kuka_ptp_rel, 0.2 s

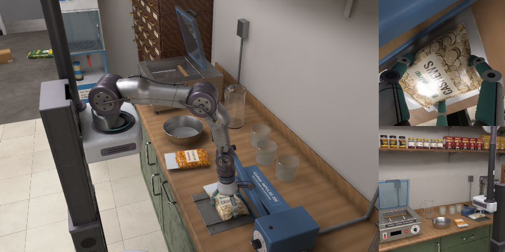R joints 27 83 85 5 123, 421 -182 27, 11 -6 -99, -86 -50 -7, 98, tips 0 -59 124, 46 27 124, -47 27 123. Torso joints 891. Camera 0 -934 939, 28 79 -55, 94 -33 0

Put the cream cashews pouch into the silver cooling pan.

GRIP(62.7)
SET_thumb({thumb_x 0.0, thumb_y 2.5, thumb_z 0.3})
SET_index({index_x -3.0, index_y -2.1, index_z -1.1})
SET_middle({middle_x 3.3, middle_y -1.1, middle_z -1.1})
